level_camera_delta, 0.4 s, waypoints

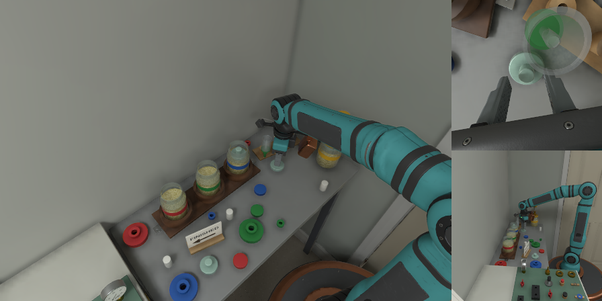R 179 765 670, 0 100 0, 29 0 96, 42. Camera 1595, -1 73 68, 100 2 0

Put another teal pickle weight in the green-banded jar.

R499519500500499501500
